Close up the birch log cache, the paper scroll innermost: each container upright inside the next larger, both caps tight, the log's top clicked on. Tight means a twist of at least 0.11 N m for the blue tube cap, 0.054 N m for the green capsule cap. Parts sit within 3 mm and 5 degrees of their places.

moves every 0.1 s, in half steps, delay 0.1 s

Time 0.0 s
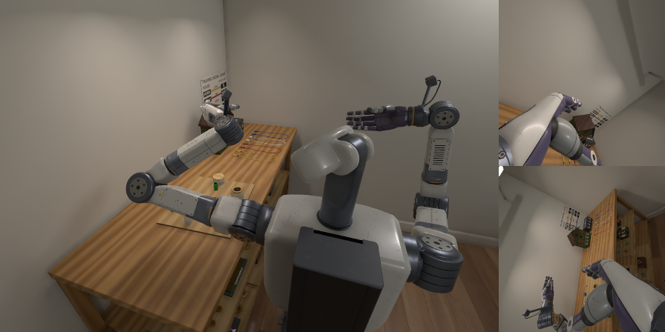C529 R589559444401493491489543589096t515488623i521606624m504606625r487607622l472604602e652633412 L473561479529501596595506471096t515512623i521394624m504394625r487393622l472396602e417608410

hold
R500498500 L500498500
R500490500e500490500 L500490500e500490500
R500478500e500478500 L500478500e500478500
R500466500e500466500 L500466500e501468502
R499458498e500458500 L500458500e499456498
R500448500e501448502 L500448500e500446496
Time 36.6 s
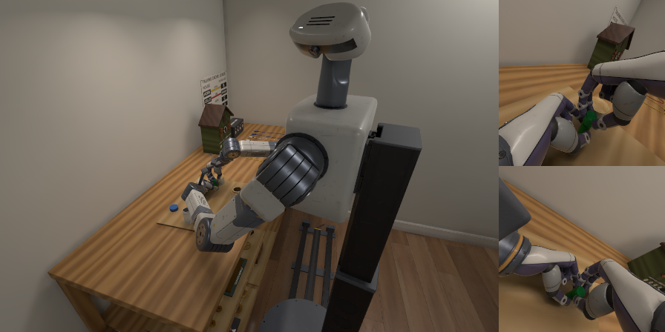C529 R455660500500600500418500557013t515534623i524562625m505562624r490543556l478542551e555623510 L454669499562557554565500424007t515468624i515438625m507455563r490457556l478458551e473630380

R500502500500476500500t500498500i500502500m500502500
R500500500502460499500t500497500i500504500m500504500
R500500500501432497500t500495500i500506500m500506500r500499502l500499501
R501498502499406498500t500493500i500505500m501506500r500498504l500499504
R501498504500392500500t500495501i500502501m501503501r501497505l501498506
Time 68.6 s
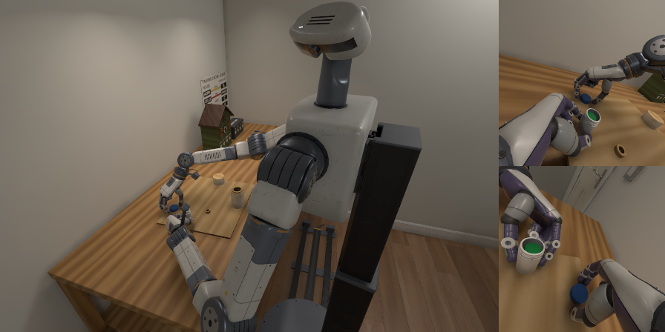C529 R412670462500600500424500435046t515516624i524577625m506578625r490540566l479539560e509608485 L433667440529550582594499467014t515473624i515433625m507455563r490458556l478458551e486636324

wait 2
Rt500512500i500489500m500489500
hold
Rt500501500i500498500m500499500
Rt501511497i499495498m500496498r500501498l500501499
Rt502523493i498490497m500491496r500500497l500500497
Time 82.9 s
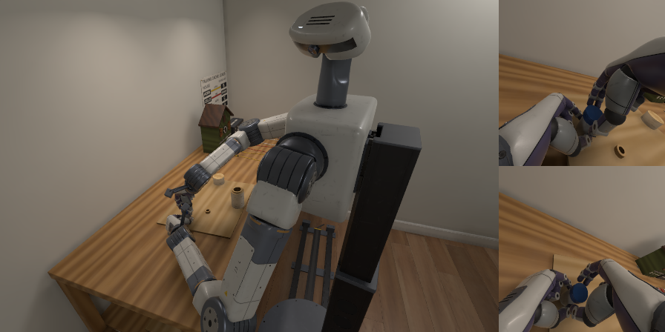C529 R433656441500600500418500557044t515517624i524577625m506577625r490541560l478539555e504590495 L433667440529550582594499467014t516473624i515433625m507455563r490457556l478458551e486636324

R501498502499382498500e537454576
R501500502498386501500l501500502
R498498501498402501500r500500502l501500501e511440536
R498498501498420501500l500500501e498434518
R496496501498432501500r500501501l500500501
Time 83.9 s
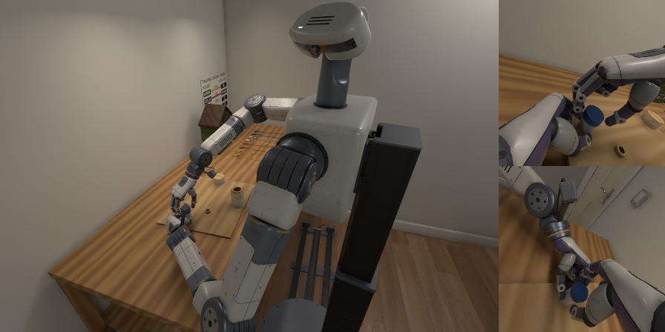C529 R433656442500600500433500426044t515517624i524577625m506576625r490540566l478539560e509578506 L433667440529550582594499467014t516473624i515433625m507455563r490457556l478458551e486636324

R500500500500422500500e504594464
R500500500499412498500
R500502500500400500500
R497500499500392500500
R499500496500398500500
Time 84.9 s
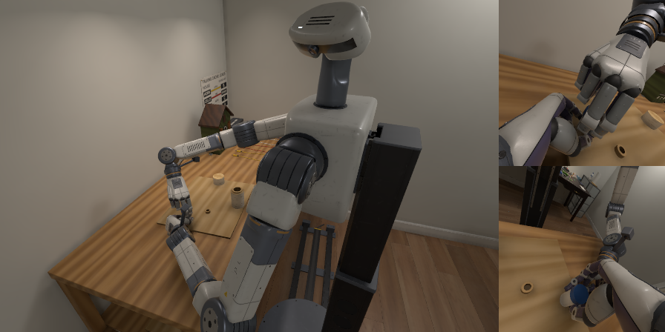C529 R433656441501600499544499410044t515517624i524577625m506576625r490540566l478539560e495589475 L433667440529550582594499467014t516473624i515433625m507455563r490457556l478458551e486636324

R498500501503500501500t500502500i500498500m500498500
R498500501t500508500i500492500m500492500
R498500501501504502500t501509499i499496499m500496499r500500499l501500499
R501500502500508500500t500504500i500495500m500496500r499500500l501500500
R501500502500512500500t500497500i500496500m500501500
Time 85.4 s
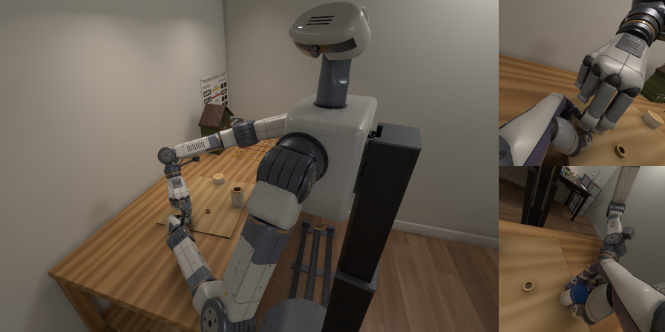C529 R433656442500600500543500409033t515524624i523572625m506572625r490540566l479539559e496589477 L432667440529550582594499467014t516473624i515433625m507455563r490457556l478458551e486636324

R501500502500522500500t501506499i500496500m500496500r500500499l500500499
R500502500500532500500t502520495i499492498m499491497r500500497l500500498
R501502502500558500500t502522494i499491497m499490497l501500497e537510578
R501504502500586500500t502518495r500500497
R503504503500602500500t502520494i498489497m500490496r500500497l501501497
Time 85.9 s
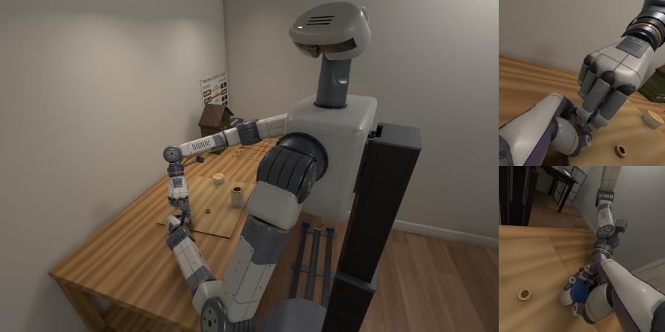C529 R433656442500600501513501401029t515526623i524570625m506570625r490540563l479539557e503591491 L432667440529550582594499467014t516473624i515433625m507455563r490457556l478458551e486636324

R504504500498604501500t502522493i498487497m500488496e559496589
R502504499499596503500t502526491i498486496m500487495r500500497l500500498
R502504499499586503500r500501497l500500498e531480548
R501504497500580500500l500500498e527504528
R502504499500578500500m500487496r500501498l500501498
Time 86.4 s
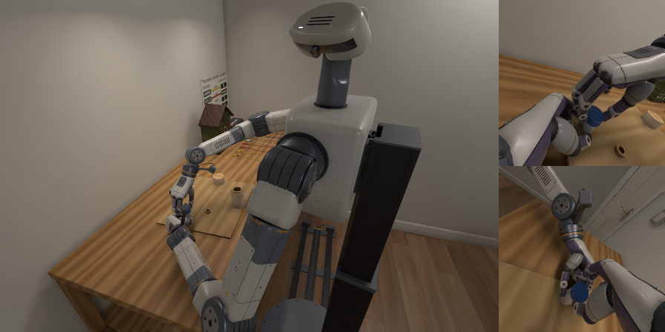C529 R433656442500600500437500422029t515526623i524569625m506570624r490540559l479540554e513589507 L433667440529550582594499467014t516473624i515433625m507455563r490457556l478458551e486636324

R500504500500576500500e517524505
R500504500500576500500r500501498l500501499
R500504500500586500500
R499504498503600501500
R497504499503610501500r500501499l500501499e481552443
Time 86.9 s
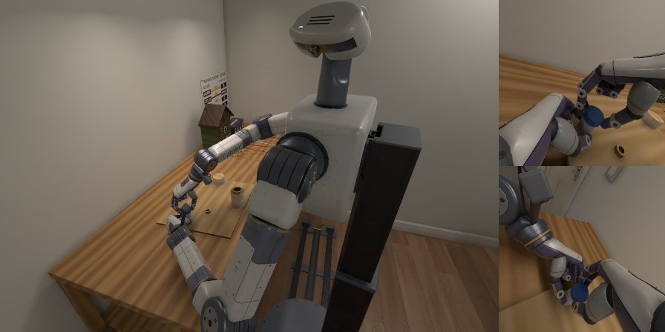C529 R434656441500600499402500480029t514526623i524569625m506570625r490542557l478541552e516598504 L433667440529550582594499467014t516473624i515433625m507455563r490457556l478458551e486636324

R497504499502616499500
R498504501502618499500
R498504501502618499500e459532400
R499504498504616499500e447504398
R499504498503614497500e437468406
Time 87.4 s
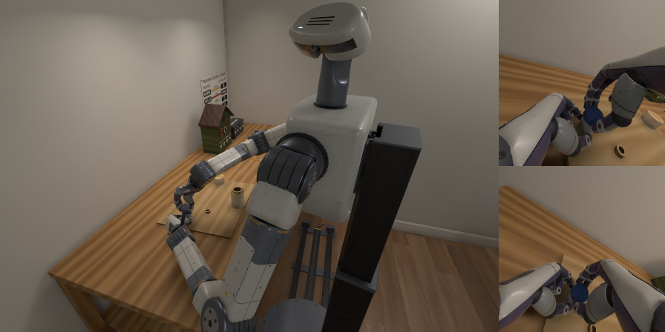C529 R433657441499600498428501569029t514526623i524569625m506570625r490542556l478542551e507606484 L433667440529550582594499467014t516473624i515433625m507455563r490457556l478458551e486636324

R500504500503610497500e440452411
R501504502503596497500e451456420
R503502501503570497500e469470439
R503502501501538497500
hold
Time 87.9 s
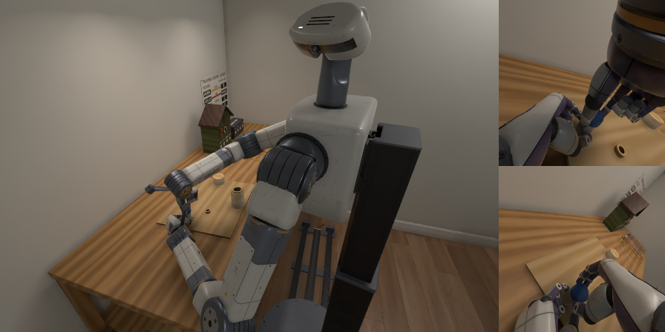C529 R433657441499600500496500600029t514526623i524569625m506570625r490542556l478542551e497598468 L433667440529550582594499467014t515473624i515433625m507455563r490457556l478458551e486636324

hold
R502502499502496499500t502520495i498490498m500490497
R502500499502490499500t501507499i499496499m500496499
R502498499501478497500t500499500i500501500m500501500
R501498502499462498500t500497500i500503500m500503500
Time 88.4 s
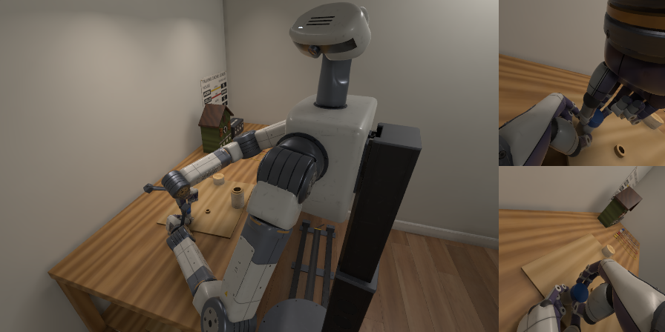C529 R433656441499600500494500600030t515525624i524570625m506570625r490542556l478542551e497597470 L433667440529550582594499467014t515473624i515433625m507455563r490457556l478458551e486636324

R501498502500430500500t499496500i500505500m500505500e512484568
R503498501500400500500t499493500i500506500m500506500r500500503l501498504e526488593
R503498503500382500500t500495500i500503500m500503500r500499504l500499503
R503498503499380498500r500498507l501498506
R501498502500378500500r500500504l500500503
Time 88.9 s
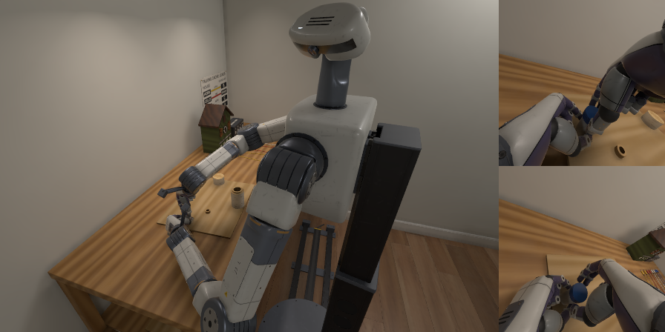C529 R433656441500600500430500571044t514518624i524576625m506577625r490542559l478540554e503594491 L433667440529550582594499467014t516473624i515433625m507455563r490457556l478458551e486636324

R500500500500378500500r500500504l500500503
R500500500498380501500l500500502e538458575
R501498502497384499500t500500501
R499498503498402501500r500500502
R497498503498418501500l500500501
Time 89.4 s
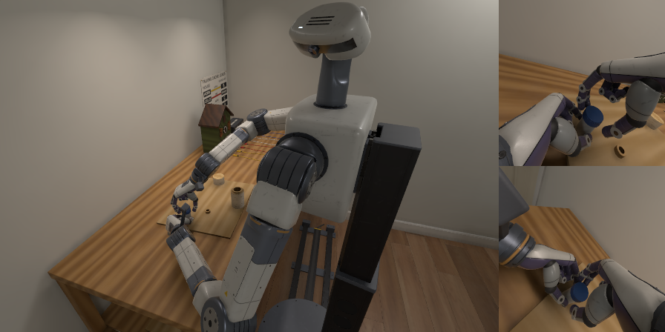C529 R434656441501600501402501478044t515517624i524576625m506576625r490541564l478540558e511584507 L433667440529550582594499467014t516473624i515433625m507455563r490457556l478458551e486636324

R496498501498430501500r500499501
R495496504498434501500
R496498501498438501500l501499501
R496500501500438500500
R497500499500434500500e499554479
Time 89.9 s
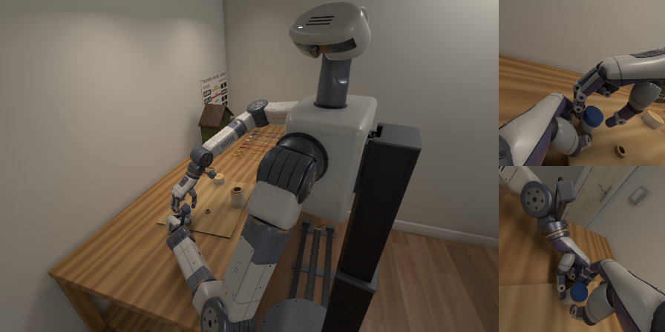C529 R433656442500600501431500428044t515517625i524576625m506576625r490540566l479539560e510581507 L433667440529550582594499467014t516473624i515433625m507455563r490457556l478458551e486636324

R497498499500422500500e497576463
R500500500497412499500
R501502502499402498500
R498502501500392500500
R497500497501392502500
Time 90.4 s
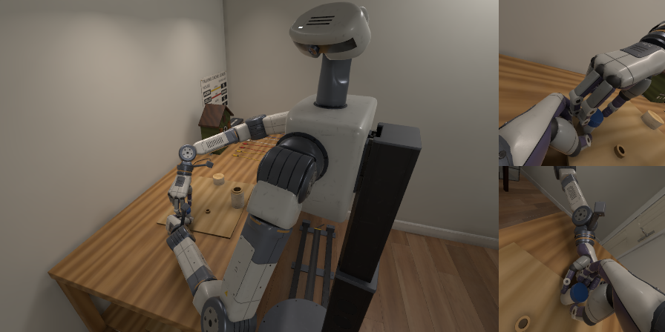C529 R433656442500600500495500400044t515517625i524576625m506576625r490540566l479539560e503592492 L433667441529550582594499467014t516473624i515433625m507455563r490457556l478458551e486636324

R497498497500404500500
R497498499502432499500
R500498500502464499500
hold
R500500504503498501500
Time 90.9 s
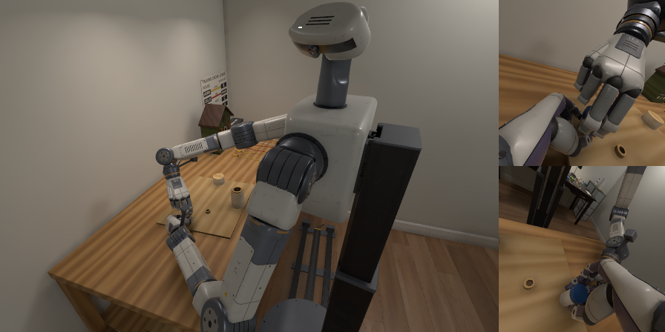C529 R433656441500600499551499414044t515517625i524576625m506576625r490540566l479539560e494588471 L432667440529550582594499467014t516473624i515433625m507455563r490457556l478458551e486636324

hold
hold
Rt500506500i500496501m500496501
R499500498500502500500
Rt500506499i500495500m500496500
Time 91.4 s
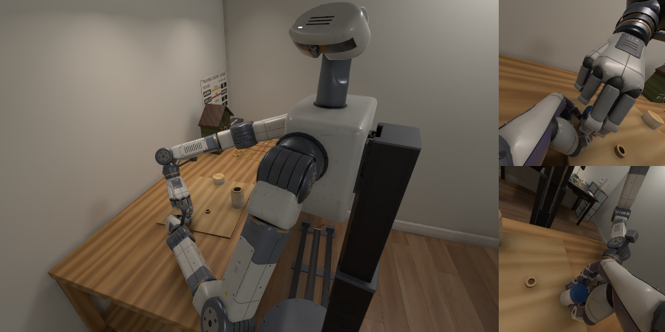C529 R433656442500600500552500414039t515520625i524574626m506574625r490540566l479539560e493588470 L433667440529550582594499467014t516473624i515433625m507455563r490457556l478458551e486636324

Rt500505500i500493500m500494500
Rt500505500i500494500
Rt501500500i500499500m500499500
Rt501512497i499495498m500496498r500500499l500500499
R501500502502502499500t502524493i498489497m500490496r500500497l500500497
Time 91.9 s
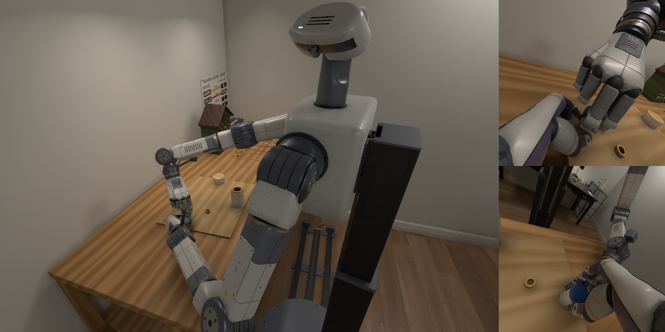C529 R433656442500600500551500414032t515523625i524570626m506570626r490540566l479539560e494588471 L433667440529550582594499467014t516473624i515433625m507455563r490457556l478458551e486636324

R501504502502508499500t503532488i498484495m500486494l501500497
R500506500500514500500t503530489r500500497
R500510500500526500500t504530489i498483495m499484494r500500497l501501497
R500512500501540502500
R501514502501566502500m499485495r500500497l500500498e544522597
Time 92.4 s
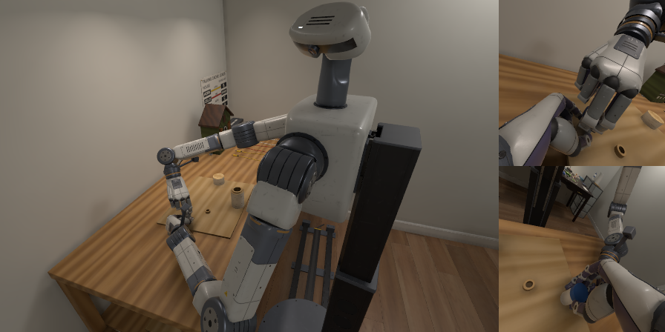C529 R433657442500600500540500408028t515526624i525569625m506570625r491540561l480539555e497590478 L433667440529550582594499467014t515473624i515433625m507455563r490457556l478458551e486636324

R503518503500592500500r500500497l500500498e562524616
R503518503498604501500e569518611
R503516503498604501500e562508592
R503516501500596500500r499501498l500501498
R503516501500588500500
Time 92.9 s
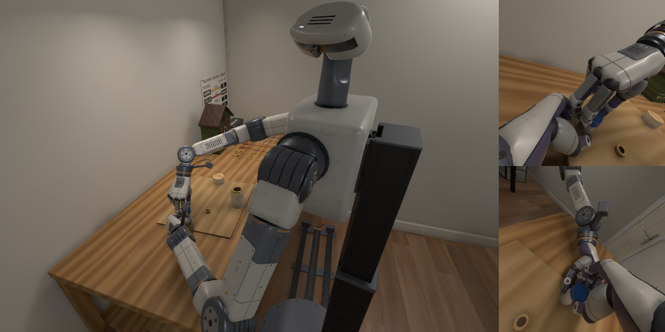C529 R433657442500600500465500406028t515526624i525569625m506569624r491540558l479540553e510591502 L433667440529550582594499467014t515473624i515433625m507455563r490457556l478458551e486636324

R503516501500580500500e527498533
R503518501499578498500r500502499l500501499e526520518
R503518501499578498500e524534506
R503516501500578500500
R503516501502582499500
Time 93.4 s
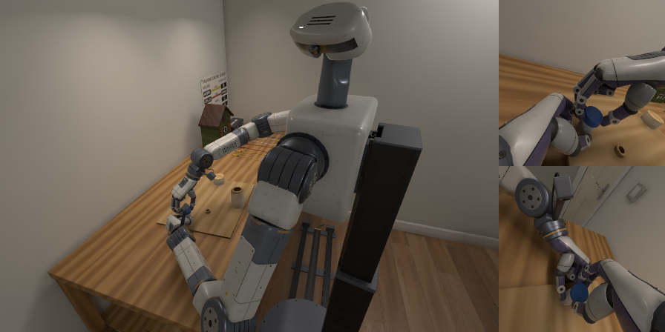C529 R433657441500600500414500449028t515526624i525568625m506569624r490542556l478541551e516594507 L433667440529550582594499467014t515473624i515433625m507455563r490457556l478458551e486636324

R502516499502596499500
R502516499502612499500
R500516500500624500500e476558424
R501516502500622500500e467546410
R501516502501610497500t510531489r500501500e466536408
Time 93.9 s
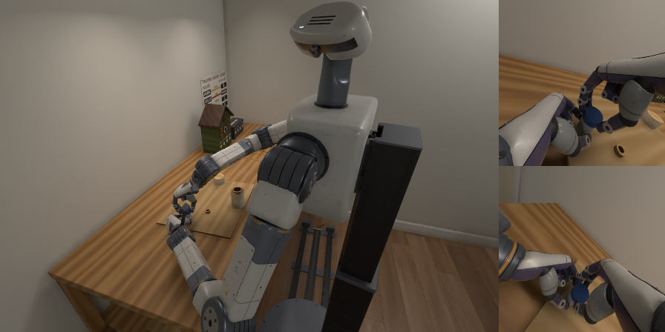C529 R433657441499600499406500533027t509526623i525567625m506570625r490542556l478541551e512606493 L433667440529550581594499467014t514473624i516433625m507455563r490457556l478458551e486636324

R503514503503590497500e471526417
R503514503503556497500t517530489i496486496m500483494
hold
hold
hold
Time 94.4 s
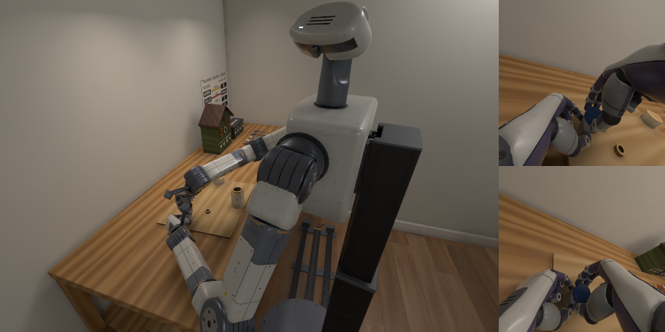C529 R433657441499600500434499575027t511526623i526565625m506571625r490543556l478541551e508609483 L433667440530550581594499466014t514472624i516433625m507455563r490457556l478458551e486635324

R502512499499502498500t513531489i496487496
R502512499499506498500
R502512499499512498500 Lt506478493i503523492
R502512499499524496500e489496481
R502512499499534496500e480486473
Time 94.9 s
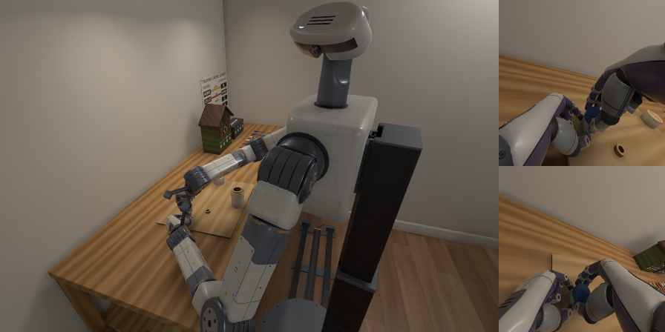C529 R433657441499600500437499578027t512526624i525566625m506571625r490543556l478541551e507609481 L433667440529550581594499466014t514472624i516433625m507455563r490457556l478458551e486635323

R502512499499542496500e476482470
R504512499499540498500t501524490m499481493e476482470
R506510498499526498500t493515494i499492498m499484495 Li502516494
R505506496499512498500 Lt506472492i501513495
Ri499492498m500489498
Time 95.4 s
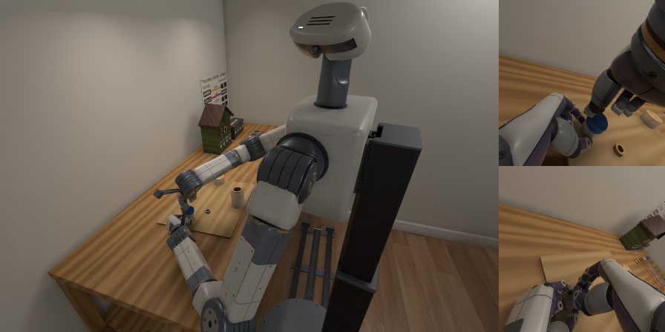C529 R433658442499600501460499592000t525548618i522557623m506562622r490543556l478541551e503605476 L433667440529550582594500466016t514478625i516440623m507455563r490457556l478458551e486636323

Rt494511495i499491497m500488497
Rt495511495i499489496m500488496
R500504496t495507497i499492497m499491497l500500501 Lt508471491i502511496
R490496497t493492503i500503500m500502501r500498504l500500503e487478500
R483486500t492474506i501515502m500514503r500497508l501498507e481466501
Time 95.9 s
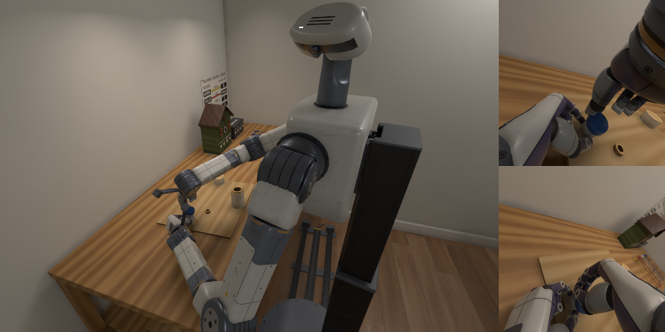C529 R432658442499600500461499592000t523549618i523557624m506559622r490543556l478541551e502604476 L433667440529550582594500466016t514478625i516440623m507455562r490457556l478458551e486636323

R480476503t492468506i501519502m500518503r500498505l500498504
R489472504499494498500t493468504m500515502r500500503l500499502 Lt506470490
R499472503500484500500t497484501i500507500m500508500r500500502l500500502 Lt502483495i502512497
R511478500500468500500t499496500m500502500 Lt498493498i501509498
R517488500500450500500t500502500r500500502 Lt497494499
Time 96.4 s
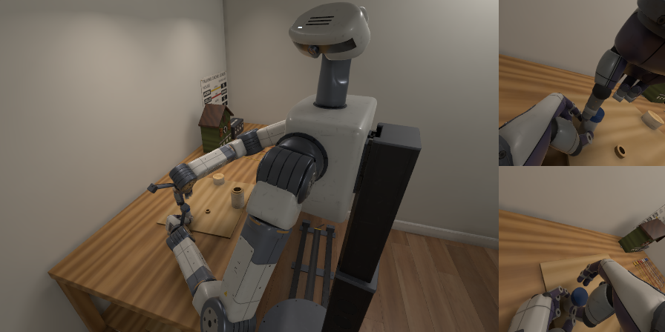C529 R430652442500600500455500589049t514513625i524577626m506578625r490540564l478540557e501598480 L432667440529550582594499467013t520471623i515433625m507455562r490457556l478458551e486636324

R520496501500438500500m500499500r500500502l500500501
R522500501500434500500 Lt499491498
R517502500500440500500t500501500l500500501
R510502498500454500500
R502500499498472501500
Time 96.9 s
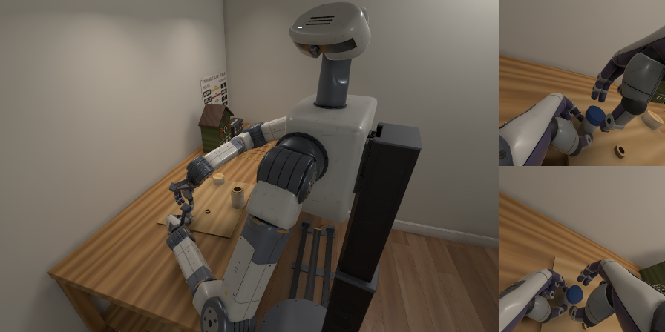C529 R434651442500600501417499556047t515516625i524577626m506578625r490540566l478540559e507597494 L433667440529550582594499467014t518473624i515434625m507455562r490457556l478458551e486636324

hold
hold
Lt499489498i501510498
hold
Lt499492498i501507498
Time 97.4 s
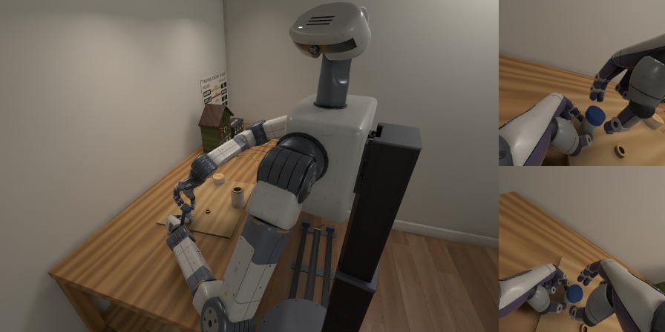C529 R434651442500600500413500549046t515516625i524577626m506578625r490540566l478540559e508597496 L433667440529550582594499467014t517473624i515434625m507455562r490457556l478458551e486636324

R501502502 Lt500497499i500503499
R499504503501500497500 Lt501501500i500499500
R500504504 Lt501503500i500497500
R500504504 Lt501505500i500495500
Lt499510500i500490500m500501505r500502503l501502504
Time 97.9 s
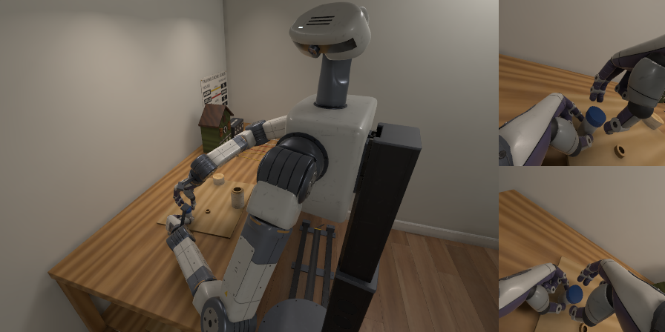C529 R434651443501600500413500549046t515516625i524577626m506578625r490540566l478540559e508597496 L433667440529550582594499467018t517476624i515431625m507455562r490457556l478458551e486636324

Lt498507500i500493500m500502507r500503504l500501503
Lm500502507r500500505l501502506
Li500499500m499500506r500500503l500501503
Lm499500505r500500502l500500503
R499508498 Lr500500502l500500502
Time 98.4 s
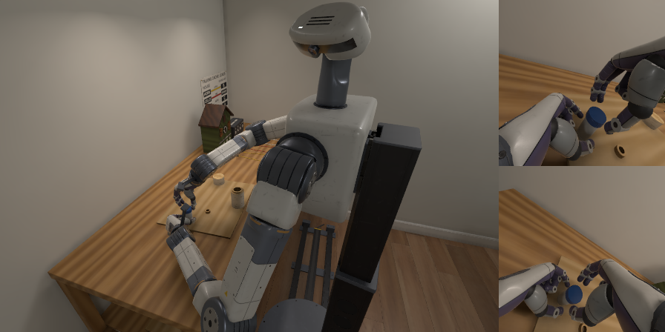C529 R434652443501600500413500549046t515516625i524577626m506578625r490540566l478540559e508597496 L433667440529550582594499467029t515483624i515423625m506457572r490459562l478461556e486636324

R499520498 Lr500500502
R499528498499500503500 Lr500500502l501500502
R498524501 Lr500500502
R500516500 Ll501500501
Lr500501501
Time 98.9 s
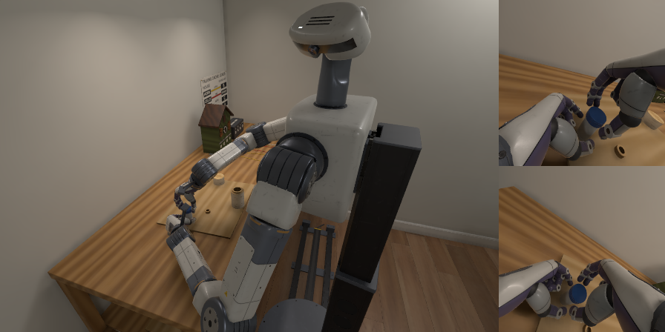C529 R434656443500600500413500549046t515516625i524577626m506578625r490540566l478540559e509599495 L433667440529550582594499467029t515484624i515423625m506457574r490459565l479460559e486636324

Lr500501501
hold
hold
Rt500512500i500489500m500488500 Lt499512500i500488500
Rt501508499i500496499m500496499r500500499 Lt499515500i500485500
Rt500503500i500496500m500496500r499500500 Lt500513500
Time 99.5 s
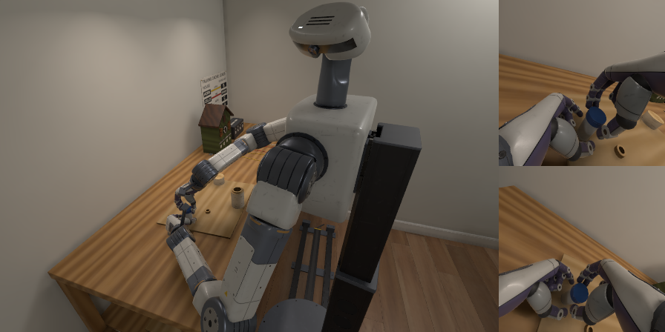C529 R434657443499600500413500549033t515523625i524571626m506571626r490540566l478540559e509600495 L433667440529550582594499467043t515493625i515413625m506457574r490460566l479461559e486636324

Rt500504499i500497499m500497499
Rt501516496i499490498m500490497r500500498l501500498
Rt503528491i498485496m500486495r500500497
R500484500500498500500t503530490i498485496m499485495l501500497
R503456501500492500500i498485496r500500497
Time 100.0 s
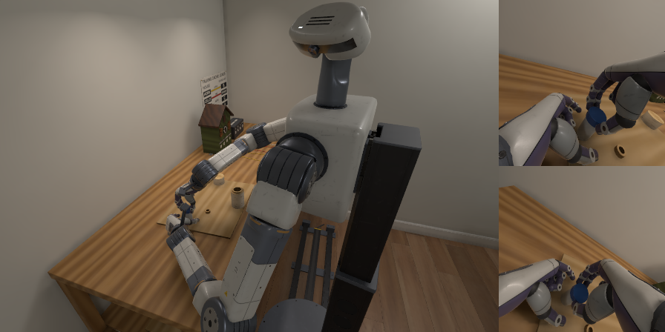C529 R434656443500600500413500549029t515525624i524569625m506569625r490540563l479540557e509599495 L433667440529550582594499467052t515499625i515408625m506457574r490460566l479461559e486636324

R516430509500478500500r500500497l501500498
R540418521500460500500t503529490l500500498e529448572
R567416537500446500500r500500497l500500498 L498488494
R586422549499436498500 L491468482498502501500
R599430553499432498500r500501497l500501498 L494454500496506501500
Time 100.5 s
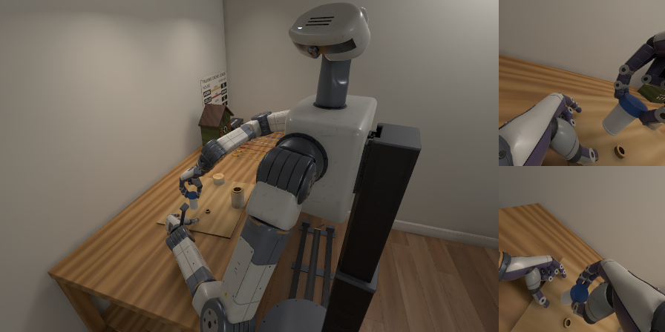C529 R445638449499600500401499517029t515525624i524568625m505569625r490540559l479540554e519588513 L432665439529550581594499467052t515499625i515408625m506457574r490460566l479461559e486635322

R606440555499432498500 L505450549495512504500
R608450556500434500500e628442587 L520456599494516502500
R612458561497432499500r500501499l500501498e641442576 L524464623492516503500
R613474563497432499500e646448559 L527474626492516503500
R611492559499434498500 L531480625493516505500
